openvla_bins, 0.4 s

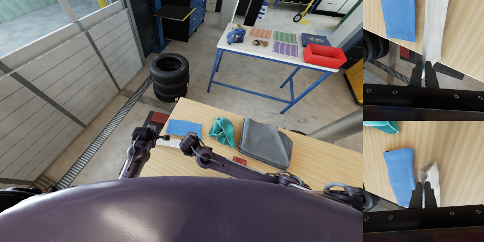R 50 126 692, 9 15 98, -19 97 -13, 4. L -142 91 712, 8 15 99, -19 97 -13, 6. Base. Head 0 58. Camera 1580, 0 -53 -85

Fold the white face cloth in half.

130 123 131 132 126 127 0 130 124 131 131 128 126 17 128 128 128 128 128
